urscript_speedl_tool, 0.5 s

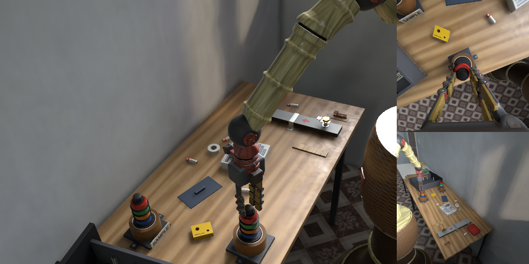R 45 897 791, 0 100 0, 82 0 58, 38. Base. Camera 1082, -7 61 79, 99 11 0

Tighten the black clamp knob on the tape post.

speedl(in_tool([0.000, 0.000, 0.001, 0.00, -0.01, -1.85]), a=5)
rq_move(182)
set_base([0.000, 0.000, 0.000])
